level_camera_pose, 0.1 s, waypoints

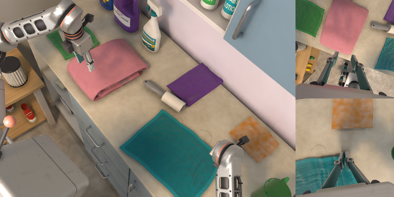R 389 1027 372, 27 91 31, 76 0 -65, 4. L -173 837 669, 9 99 10, 76 0 -65, 50. Camera 1050, 7 85 52, 100 -8 0
R597757343527591531576500435004 L457709417509599510576500435050

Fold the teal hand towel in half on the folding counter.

R597756343526591532576501435000
